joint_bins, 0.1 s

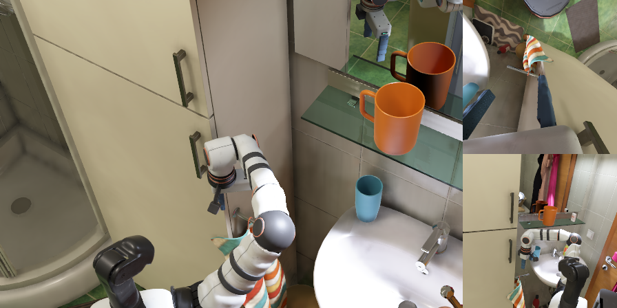R joints 0 142 103 -37 78 -168, 358 -247 1098, 3 3 -100, 7 100 3, 96. Torso joints 706. Camera -756 -215 2631, 64 -4 -77, -16 -98 -9

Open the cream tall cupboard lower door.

135 120 130 125 129 145 186 128
